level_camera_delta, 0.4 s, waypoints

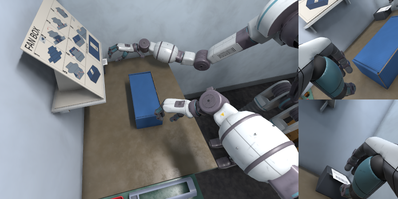R -291 735 980, -75 65 -12, -65 -76 -11, 36, tips 22 30 153, 30 86 154, 6 86 154. L 70 637 388, -20 98 6, 94 21 -28, 26, tips 21 -34 153, 30 -81 155, 5 -82 155. Base. Camera 846, -2 79 61, 100 3 0

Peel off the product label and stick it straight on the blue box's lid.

R470532507497502517499t500500500i500500500m500500500 L500500500500500500499t500500500 B500500500
